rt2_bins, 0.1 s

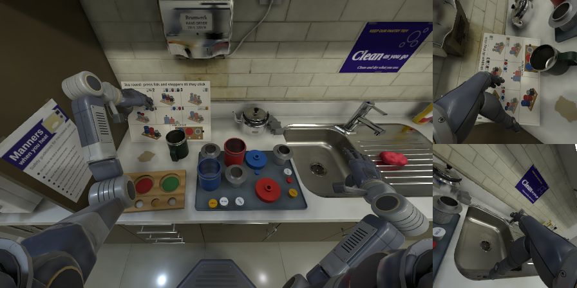R 417 -449 139, 40 -14 -91, 85 -31 42, 96, tips 15 -16 121, 25 135 106, 4 136 115, -16 131 110, -36 119 90. L 644 319 229, 32 29 -90, -68 74 0, 96, tips 15 12 123, 21 -106 124, 4 -106 125, -13 -107 122, -28 -104 102. Base. Head 0 49. Camera 112 0 651, 66 0 -75, 0 -100 0

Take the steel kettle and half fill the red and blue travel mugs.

0 132 130 132 123 128 133 0 128 128 128 128 128 128 128 128 128 128 128 128 128 128 128 128 128 128 128 128 128 0 128 128 128 128 128 128 128 128 128 128 128 128 128 128 128 128 128 128 128 128
